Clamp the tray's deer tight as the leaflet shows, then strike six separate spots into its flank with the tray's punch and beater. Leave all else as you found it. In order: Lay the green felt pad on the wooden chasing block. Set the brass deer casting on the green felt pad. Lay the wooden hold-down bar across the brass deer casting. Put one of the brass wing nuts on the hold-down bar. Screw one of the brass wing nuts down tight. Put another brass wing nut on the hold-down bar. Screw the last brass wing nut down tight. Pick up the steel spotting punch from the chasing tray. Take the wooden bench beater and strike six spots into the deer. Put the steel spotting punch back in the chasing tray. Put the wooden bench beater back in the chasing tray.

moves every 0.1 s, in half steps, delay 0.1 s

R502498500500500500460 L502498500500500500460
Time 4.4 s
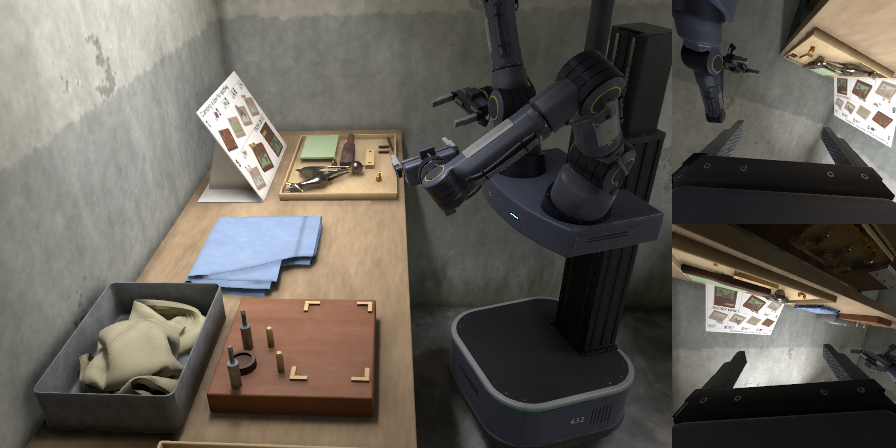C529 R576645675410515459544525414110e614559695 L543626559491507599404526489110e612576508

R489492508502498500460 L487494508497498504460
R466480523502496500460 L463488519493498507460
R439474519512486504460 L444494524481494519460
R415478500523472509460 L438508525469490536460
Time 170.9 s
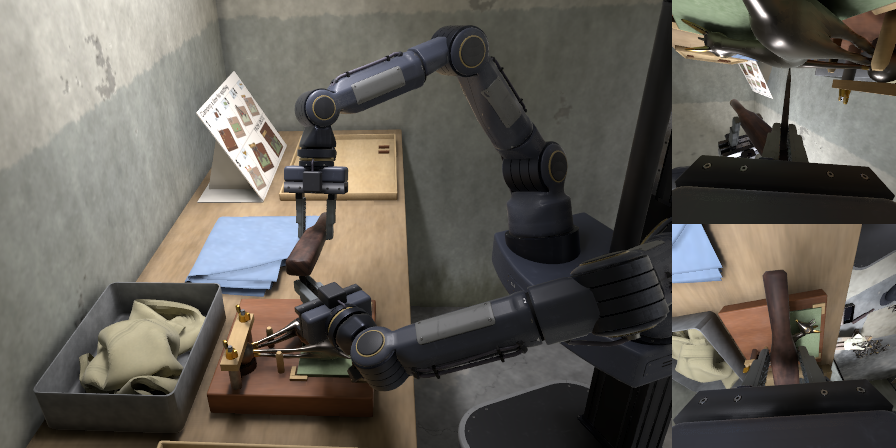C529 R486634480494590457599500484041e559565540 L481640452449504586414500449010e584608396

R502484498467500505500
R500484498473500506500
R500486500479500505500
R502490500486500502500
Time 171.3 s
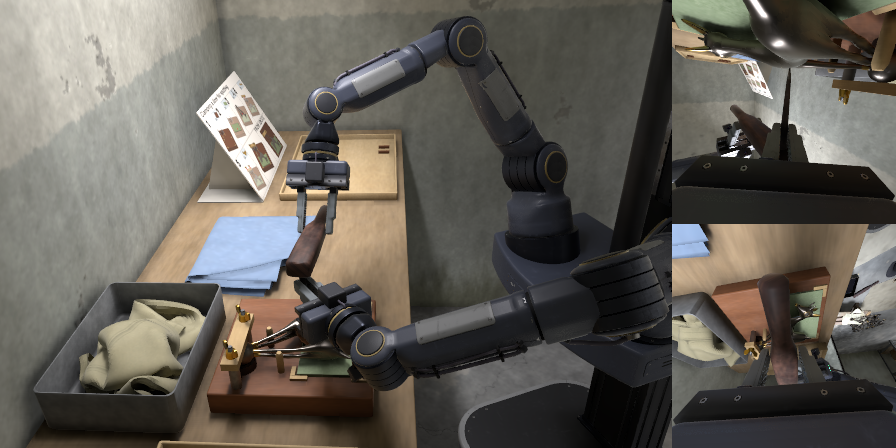C529 R486632479490579439599500484041e560564548 L481640452449504586414500449010e584608396

R502494500492500501500
hold
R502498500498500500490
hold
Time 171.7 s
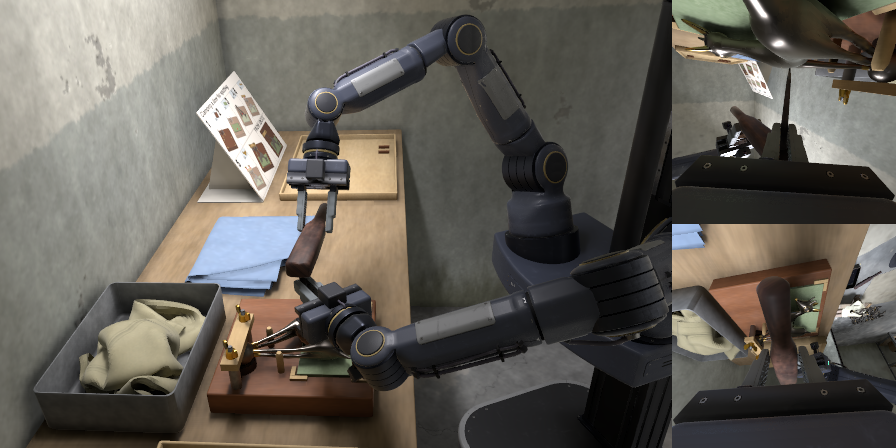C529 R486631479490577436599500484041e560564550 L481640452449504586414500449010e584608396

hold
hold
hold
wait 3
R502480498494500501500
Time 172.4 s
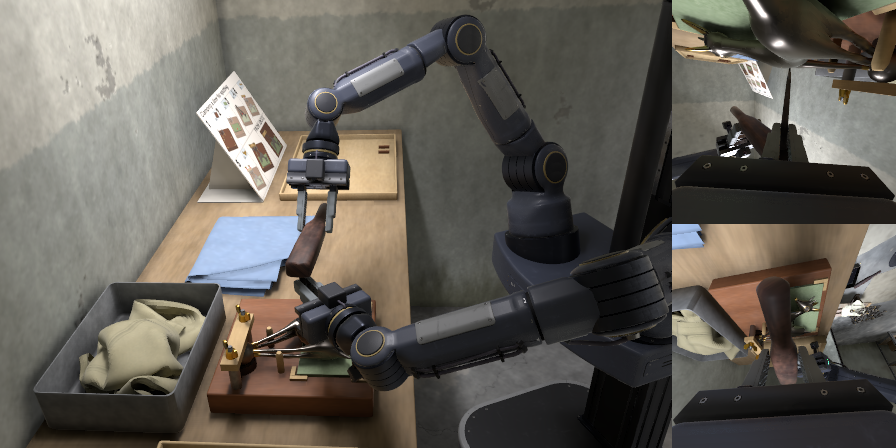C529 R486631479490576436599500484040e560564550 L481640452449504586414500449010e584608396

R502456498486500502500
R502420498475500504500 L504496501
R501392496467500505500 L504490501
R508382489463500507500 L509490495
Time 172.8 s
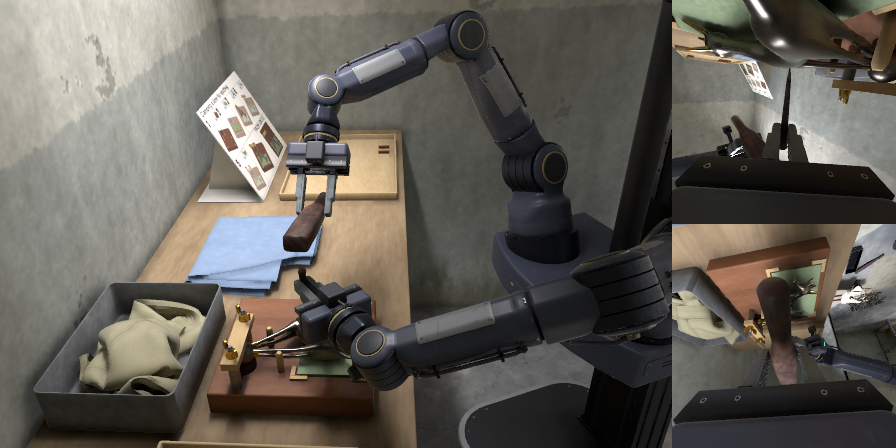C529 R486613478488562422599500484040e564562555 L481639452449504586414500449010e584608396

R512384486463500507500 L514496490
R512408490471500506500 L511504492
R505440495481500503500 L505508497
R502510500502500498500
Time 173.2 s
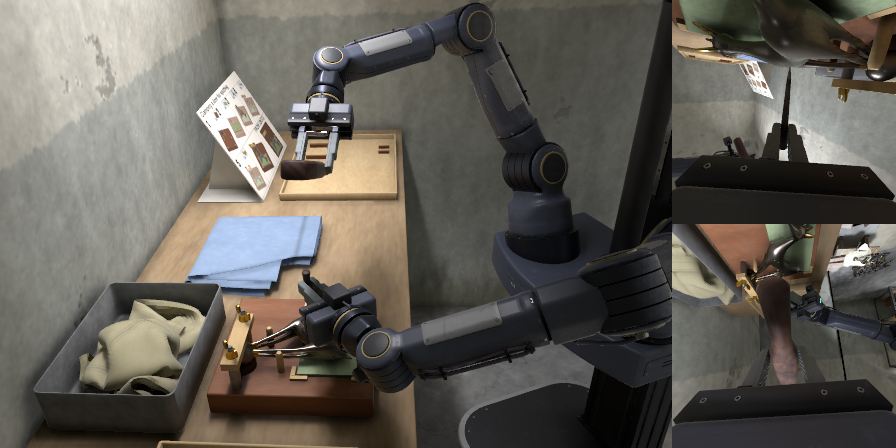C529 R488597476486547413599500484040e567561559 L483640451449504586414500449010e586608394

R501588504527500496500 L502502500
R503712508564500489500
R504758513581500487500
R504554503516500498500
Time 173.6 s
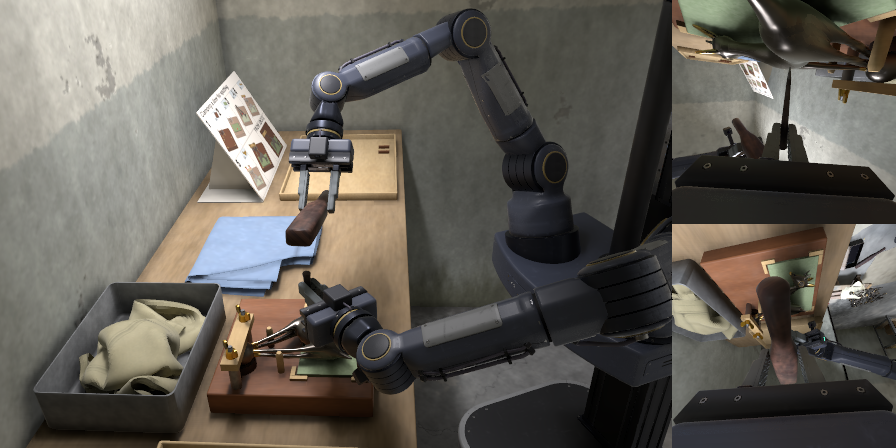C529 R488634477491578438599499484040e560564548 L483640450449504586414500449010e586608394

R501310492444502510500 L502500500
R502264500442502512500 L505494505
R502358500 L504490503
R499432494500498498500 L495494489
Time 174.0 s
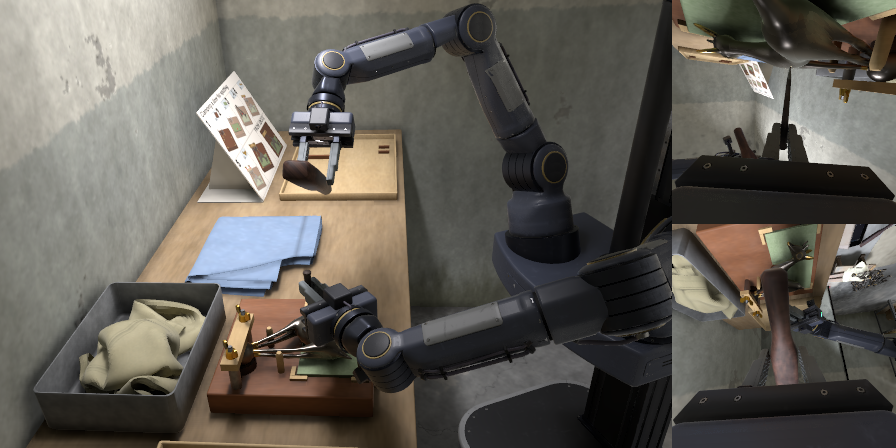C529 R488600477486557419599500484040e567560557 L483639451449504586414500449010e586607394

R501458496510500497500 L494498483
R502476498512500498500 L497504490
R502496500514500498500 L502506498
R501542496521500497500 L502506500
